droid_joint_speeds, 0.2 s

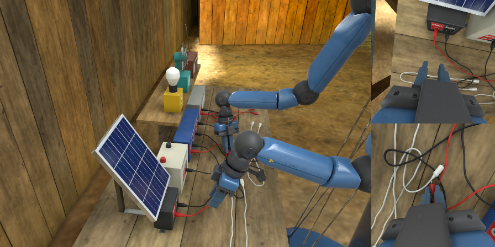R joints 4 15 71 15 -96 -125, 484 -185 19, -16 26 -95, 85 52 0, 12. L joints 1 0 107 0 -87 -1, 511 224 125, 35 0 -94, 1 -100 0, 28. Torso joints 752. Base. Camera 484 860 769, 15 -84 -51, -98 -17 -1

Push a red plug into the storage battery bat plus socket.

[0.04, 0.05, -0.06, -0.01, 0.01, -0.05, 1.00, 0.01, -0.01, 0.01, 0.00, 0.00, -0.01, 0.70, 0.000, 0.000, 0.000, 0.00]
